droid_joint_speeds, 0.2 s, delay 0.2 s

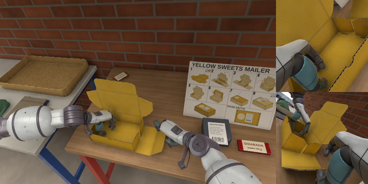R joints 59 64 -53 102 115 -25 -56, 705 -244 67, 29 37 -88, 52 71 47, 25, tips 25 27 133, 25 91 135, 9 54 93. L joints 84 42 -80 108 39 -59 46, 705 57 23, 1 1 -100, -90 44 0, 27, tips 19 -34 152, 30 -79 154, 6 -82 154. Torso joints 471. Base. Camera 239 -357 835, 66 28 -69, 28 -95 -12

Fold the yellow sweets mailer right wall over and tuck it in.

[0.24, 0.01, -0.18, 0.13, -0.29, 0.06, 0.42, 0.79, -0.005, -0.004, 0.004, 0.000, 0.000, 0.000, 0.000, 0.000, 0.000, 0.01, 0.00, 0.01, 0.01, 0.01, -0.01, 0.00, 0.77, 0.000, 0.005, 0.002, 0.000, 0.000, 0.000, 0.000, 0.000, 0.000, -0.005, 0.000, 0.000, 0.00]
